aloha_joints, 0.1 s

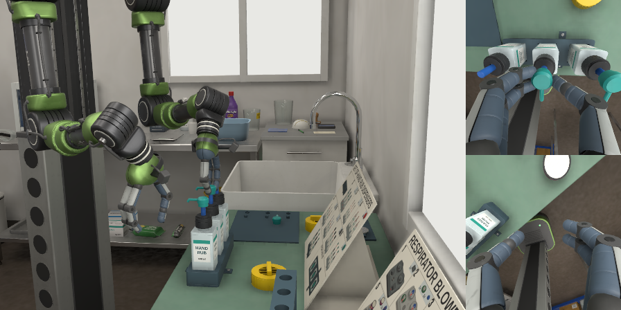R joints 18 -1 105 41 -104 95, 449 -271 223, 0 0 -100, -22 -98 0, 56, tips 0 -37 145, 12 36 146, -12 36 147. L joints -25 -2 107 26 -80 133, 429 18 226, -1 8 -100, 29 -95 -8, 19, tips 0 18 144, 12 -18 146, -12 -17 146. Torso joints 836. Base. Camera 1155 -1097 592, -49 85 -20, 87 50 -2
[-0.431, -0.035, 1.867, 0.450, -1.403, 2.316, 0.15, 0.000, 0.018, 0.144, 0.012, -0.018, 0.146, -0.012, -0.017, 0.146, 0.320, -0.019, 1.828, 0.716, -1.815, 1.651, 0.44, 0.000, -0.037, 0.145, 0.012, 0.036, 0.146, -0.012, 0.036, 0.147, 0.836, 0.000, 0.000, 0.000]

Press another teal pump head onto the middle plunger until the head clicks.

[-0.429, -0.044, 1.837, 0.453, -1.375, 2.301, 0.03, 0.000, -0.015, 0.125, 0.012, 0.010, 0.133, -0.012, 0.011, 0.133, 0.319, -0.016, 1.827, 0.716, -1.816, 1.654, 0.45, 0.000, -0.037, 0.145, 0.012, 0.036, 0.147, -0.012, 0.036, 0.146, 0.835, 0.000, 0.000, 0.000]
